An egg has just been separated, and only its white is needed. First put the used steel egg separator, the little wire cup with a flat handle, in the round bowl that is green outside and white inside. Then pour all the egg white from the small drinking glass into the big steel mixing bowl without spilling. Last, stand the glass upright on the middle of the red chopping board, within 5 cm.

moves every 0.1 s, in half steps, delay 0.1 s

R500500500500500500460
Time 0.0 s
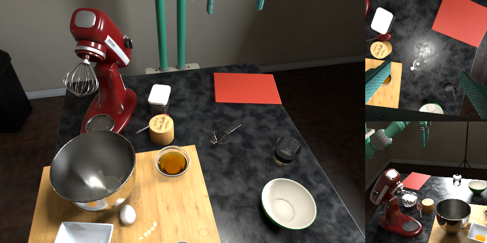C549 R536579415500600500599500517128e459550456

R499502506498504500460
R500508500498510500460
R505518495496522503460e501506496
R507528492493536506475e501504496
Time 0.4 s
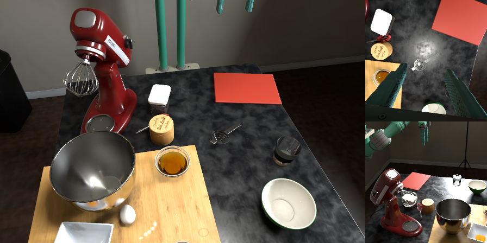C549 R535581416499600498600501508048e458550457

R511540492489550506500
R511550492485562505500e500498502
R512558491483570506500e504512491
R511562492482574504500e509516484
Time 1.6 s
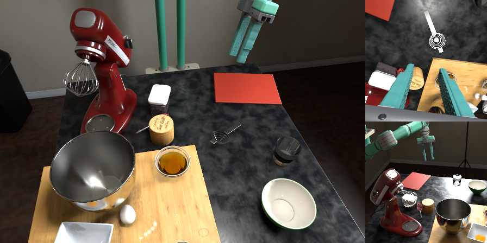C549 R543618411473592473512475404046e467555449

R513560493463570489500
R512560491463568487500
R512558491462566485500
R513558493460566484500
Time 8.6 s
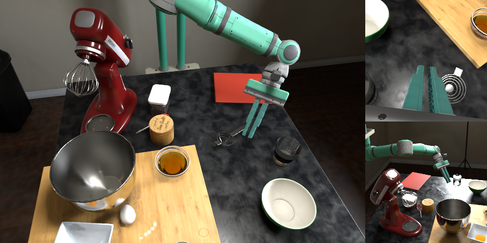C549 R553664373465575444415499552009e491574435

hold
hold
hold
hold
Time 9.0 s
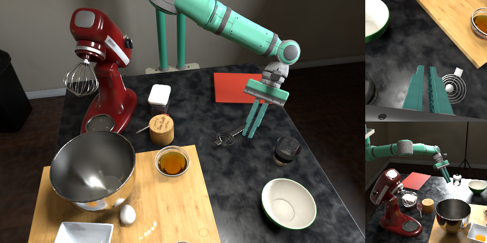C549 R553664373465575444415499552009e491574435

R502502508498502500537
R504506520496506503500
R508512539495512505500
R512518559491518508500
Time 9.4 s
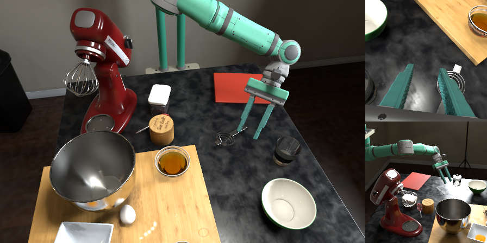C549 R554665377461573444417499556046e495575434

R516522576488524509500
R520526586486528511500
R517524580488526511500
R514520569489522508500
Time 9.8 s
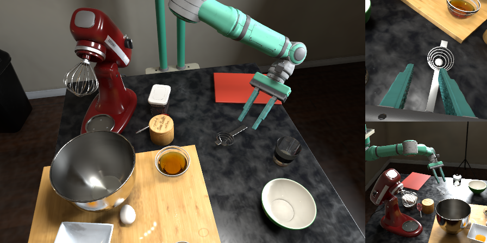C549 R558670394446564446429500570046e510581432

R508512547493516506500e549512502
R506508529497510505500e538498504
R503504514e521494504
R501502504
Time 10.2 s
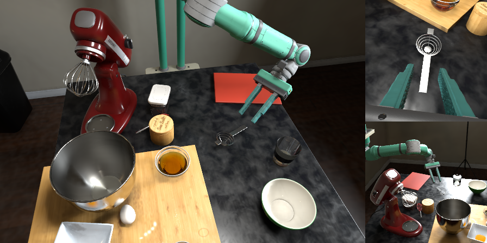C549 R559672401440560448435500576046e518582432

R500500500500500500500
hold
R500500500
R495504495
R490510490
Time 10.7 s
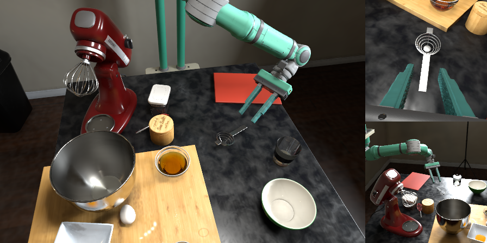C549 R559672401440560448435500576046e518582432

R480522482
R470530476
R465534469502500498500
R465534469
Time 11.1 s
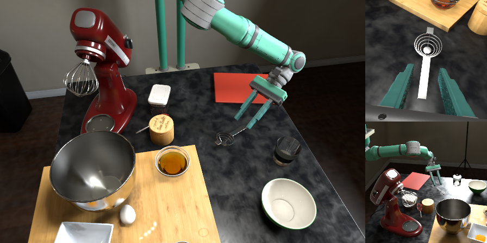C549 R553678396440561448435500576046e513585431

R470530474
R477524480
R487514488
R492506493
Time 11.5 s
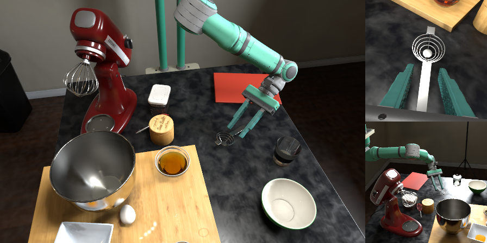C549 R548683392440561448435500576046e510587431

hold
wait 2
R500500500500500500463
hold
hold
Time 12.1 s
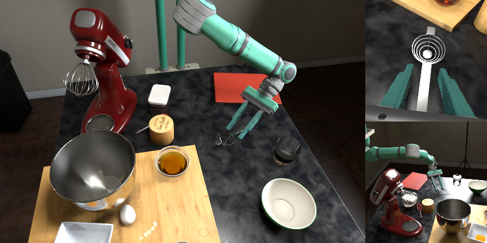C549 R548684391440561448435500576046e509587431

hold
hold
hold
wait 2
R500496500
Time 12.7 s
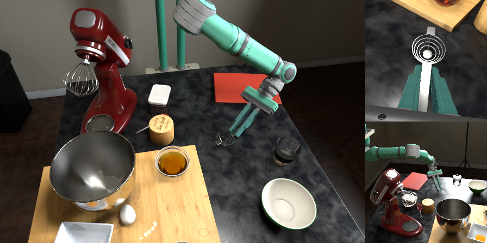C549 R548684391440561448435500576017e509587431

R500490500
R503480495500498500500
R507470486504494497500
R514458470507488494500
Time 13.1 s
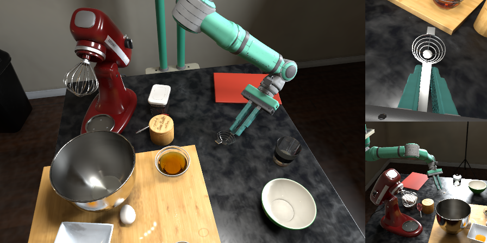C549 R549680390442562448433500574017e508584431

R519446455510482490500
R528440439516476487500
R535438423519470484500
R543440413521464483500
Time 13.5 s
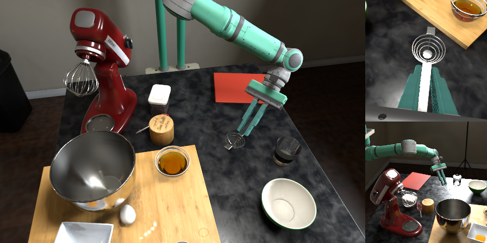C549 R554668377457573447422499562017e499575434

R544440409523462483500
R545444405525462484500
R545452405528460486500
R545466405526462488500
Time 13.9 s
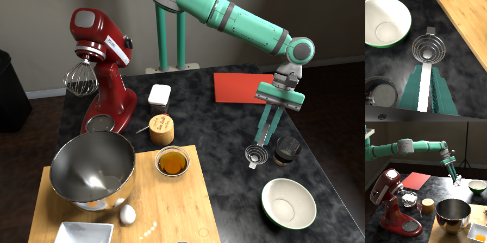C549 R563656358479586454408498538017e494574434

R544478407525464491500
R543492413523466493500
R535506425519472494500
R530518437516476497500
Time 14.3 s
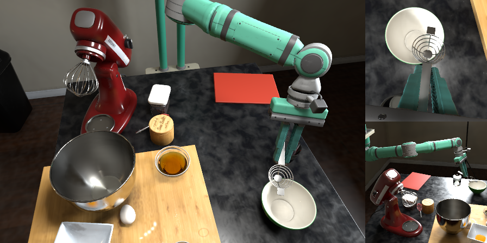C549 R571653339495594467401500515017e507584431

R522524450512482498500
R517524466508488500500
R508522482504494501500
R505518495
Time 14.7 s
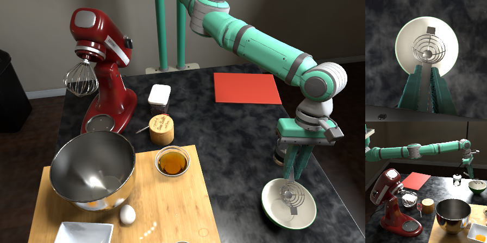C549 R575657331499596473400500505017e523592432

R500510498500498500500
hold
hold
hold
